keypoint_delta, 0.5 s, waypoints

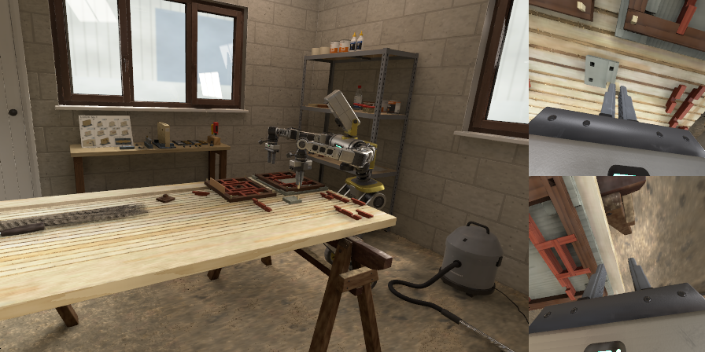R 73 469 2189, -1 100 0, -51 0 86, 40. L 209 464 1672, -1 100 -1, 86 1 51, 7. Base. Camera 1312, 1 25 97, 100 -6 0

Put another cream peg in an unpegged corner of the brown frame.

R500500500 L610501648496501498508501505 B500500500
